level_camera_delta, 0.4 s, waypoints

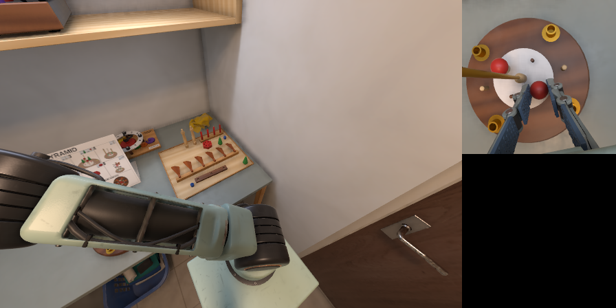R -473 716 249, -25 94 24, 69 0 72, 30. Base. Camera 788, 0 74 67, 100 0 0

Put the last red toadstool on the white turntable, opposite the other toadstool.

R500500500499499500515 B500499500
